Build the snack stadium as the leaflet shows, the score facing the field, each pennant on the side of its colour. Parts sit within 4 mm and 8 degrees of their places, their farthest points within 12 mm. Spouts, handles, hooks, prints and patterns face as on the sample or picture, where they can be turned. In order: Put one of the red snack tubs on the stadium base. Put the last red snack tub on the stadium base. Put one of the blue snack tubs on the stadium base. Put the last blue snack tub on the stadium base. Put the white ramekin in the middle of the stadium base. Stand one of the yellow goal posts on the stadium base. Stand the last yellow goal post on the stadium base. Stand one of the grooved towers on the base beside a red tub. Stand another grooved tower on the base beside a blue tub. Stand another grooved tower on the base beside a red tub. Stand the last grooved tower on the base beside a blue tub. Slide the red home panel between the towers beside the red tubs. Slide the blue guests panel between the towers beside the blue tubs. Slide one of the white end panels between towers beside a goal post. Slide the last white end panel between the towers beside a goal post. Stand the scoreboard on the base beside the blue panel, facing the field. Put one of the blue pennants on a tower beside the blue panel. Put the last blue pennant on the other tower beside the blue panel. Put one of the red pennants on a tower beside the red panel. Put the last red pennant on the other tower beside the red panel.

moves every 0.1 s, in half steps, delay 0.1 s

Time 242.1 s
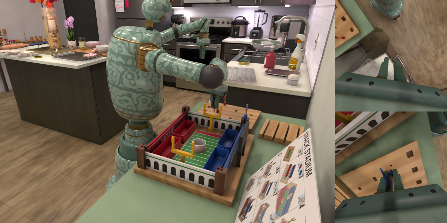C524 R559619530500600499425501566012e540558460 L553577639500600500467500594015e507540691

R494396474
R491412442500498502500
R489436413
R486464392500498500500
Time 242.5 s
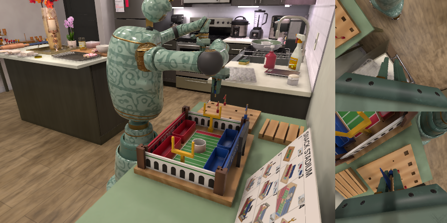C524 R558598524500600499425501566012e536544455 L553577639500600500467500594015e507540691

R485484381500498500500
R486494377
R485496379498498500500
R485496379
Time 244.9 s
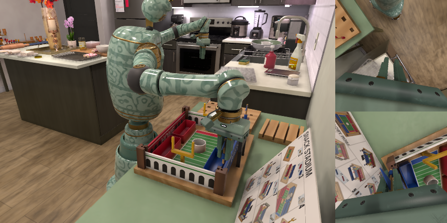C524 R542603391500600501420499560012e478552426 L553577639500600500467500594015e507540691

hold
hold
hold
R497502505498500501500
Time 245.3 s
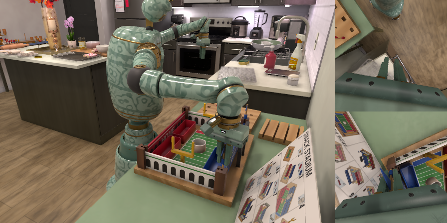C524 R542607391500600500420500561012e478552426 L553577639500600500467500594015e507540691

R496506507497500503500
R499508506
R500508502
R500508500
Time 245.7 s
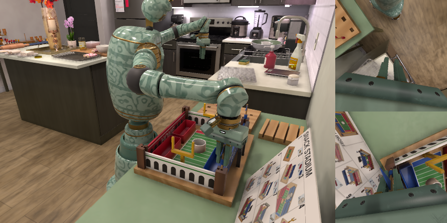C524 R542608392498600499420499561012e478552426 L553577639500600500467500594015e507540691

R498508500
R500510500
R500512500
R500516500
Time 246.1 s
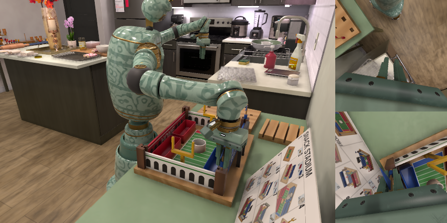C524 R542610392498600499420499561012e478552426 L553577639500600500467500594015e507540691

R498516500
R498516500
R498516500
hold
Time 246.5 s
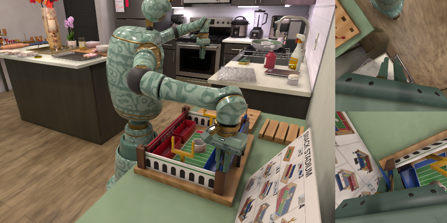C524 R541614392498600499420499561012e478552426 L553577639500600500467500594015e507540691

R500510500
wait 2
R500504500
R500502500500500500515
R500500500
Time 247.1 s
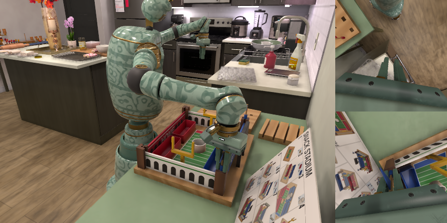C524 R541614392498600499420499561014e478552426 L553577639500600500467500594015e507540691

hold
R498498500500500500500
R500496500
R500480500
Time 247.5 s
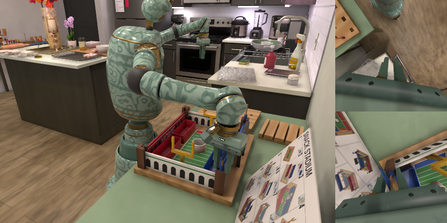C524 R541614392498600499420499561027e478552426 L553577639500600500467500594015e507540691

R500462502
R498448501
R498444500
R498442500
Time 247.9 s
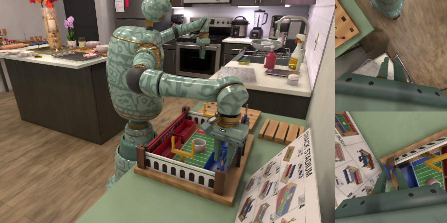C524 R541605392499600499420500561027e478552426 L553577639500600500467500594015e507540691

R500442502
R503442515
R506446534500500500504e504500499
R515470569e497504497
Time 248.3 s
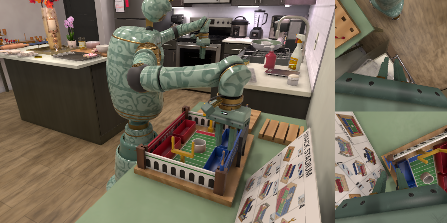C524 R542593394499600499420500561027e478551426 L553577639500600500467500594015e507540691

R522496600e490504498
R524508617502502500500e494502499
R525510621
R527510621
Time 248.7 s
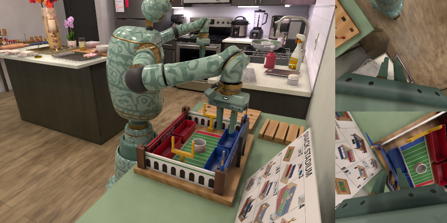C524 R547591415499600498421500561031e477551426 L553577639500600500467500594015e507540691

R526510619
R525510621502502500500
R525510621
R527510621
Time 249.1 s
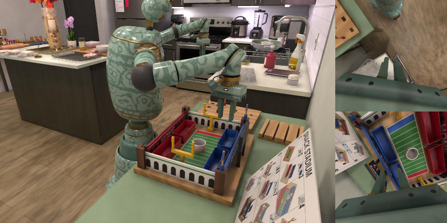C524 R552593441499600498422500562031e481550426 L553577639500600500467500594015e507540691

R527512621
R525512621504502499500
R525510621e577490520
R525510621e582486527
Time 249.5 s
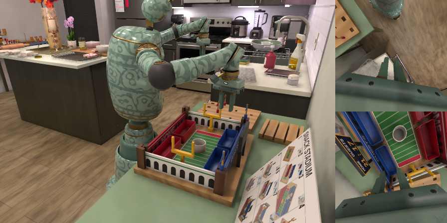C524 R558596466499600499422500563031e495549429 L553577639500600500467500594015e507540691

R525508621e590486537
R525510623
R525510623502502500500
R525510621
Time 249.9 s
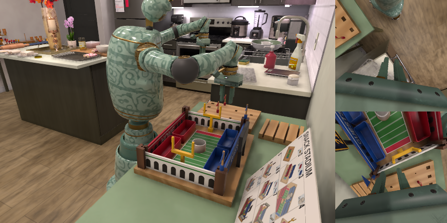C524 R564597492499600499422500563031e514547436 L553577639500600500467500594015e507540691

R525510621
R525510623
R525510623
R525512621502502499500
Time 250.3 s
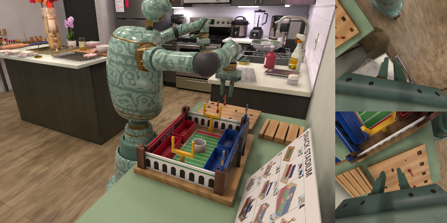C524 R569599517499600499423500564031e533545452 L553577639500600500467500594015e507540691

R525512621
R525510621
R525510621
R526512619502502499500
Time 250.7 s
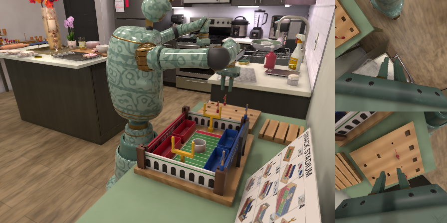C524 R575602543499600499423500564031e547544473 L553577639500600500467500594015e507540691

R526516619
R521530602
R516546582
R510560554
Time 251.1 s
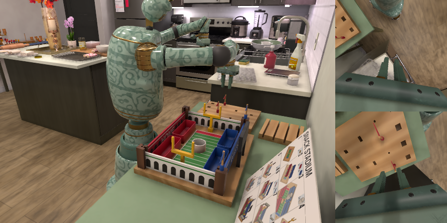C524 R580607566500600499424500565031e554546496 L553577639500600500467500594015e507540691

R507568530
R505562514
R501548504
R500524500
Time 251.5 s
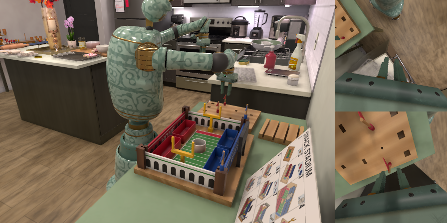C524 R581620572500600499424500565031e554555505 L553577639500600500467500594015e507540691

R498508500
hold
hold
R501516494500502500500
R502532490
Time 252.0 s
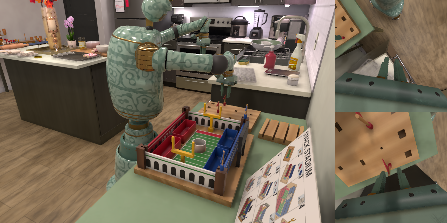C524 R581622572500600500424500565031e554557505 L553577639500600500467500594015e507540691

R502546492500502502500
R499552496
R498544500
R498528500500500498469
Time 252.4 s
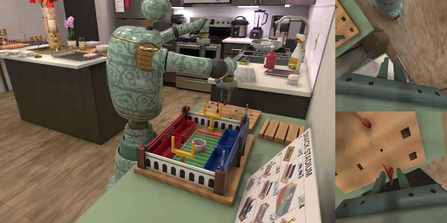C524 R582631570499600499425500566031e553563505 L553577639500600500467500594015e507540691

R500514500
R500504500
hold
R500500500
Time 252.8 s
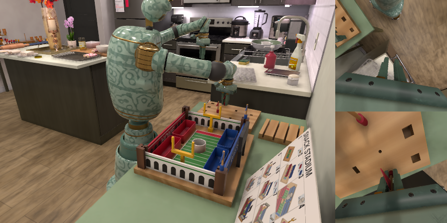C524 R582634571500600500425500566012e553565505 L553577639500600500467500594015e507540691

R500484500
R499464498
R495442495
R487430485
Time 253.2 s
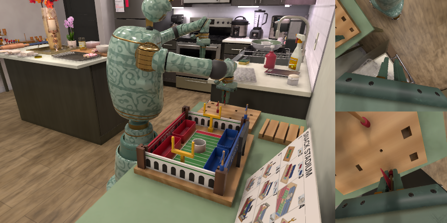C524 R581630570500600500425500566012e553563505 L553577639500600500467500594015e507540691

R466430459
R446436432
R436440415
R436442415
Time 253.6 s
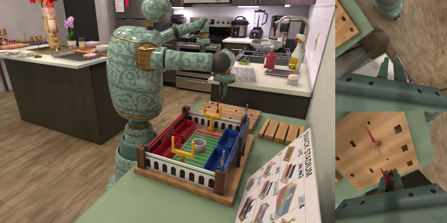C524 R574615560501600500425501566012e553553493 L553577639500600500467500594015e507540691

R438446422
R445456430
R458482449
R476506472
